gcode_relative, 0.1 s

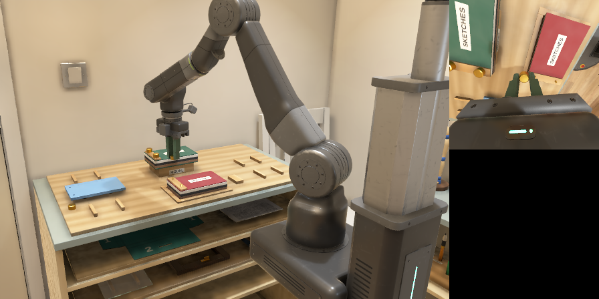R 591 152 121, 0 0 -100, -95 -32 0, 20. Base. Camera -579 654 550, 82 -49 -31, -51 -86 1

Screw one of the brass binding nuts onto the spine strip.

G91 G1 X-5.5 Y3.3 Z-0.2 A0.0 B0.0 C11.8 S0.0
